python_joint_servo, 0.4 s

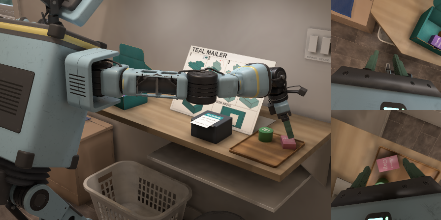R joints 114 73 -93 57 78 -71 48, 509 -739 69, 17 -30 -94, -88 -48 -1, 91. L joints 108 79 -68 141 82 -90 61, 394 319 159, 35 -1 -94, 0 -100 1, 41. Torso joints 407. Base. Camera -896 -1200 738, 75 54 -38, 58 -82 -2
right.servo_j([1.989, 1.275, -1.627, 0.988, 1.361, -1.232, 0.843])
right.gripper.move(0.091)
left.servo_j([1.893, 1.379, -1.192, 2.457, 1.429, -1.566, 1.062])
left.gripper.move(0.041)
torso.move(0.407)
base.move(0.000, 0.000, 0.000)

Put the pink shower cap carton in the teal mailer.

right.servo_j([1.963, 1.256, -1.738, 0.965, 1.419, -1.118, 0.855])
left.servo_j([1.897, 1.379, -1.188, 2.457, 1.434, -1.570, 1.062])
torso.move(0.405)
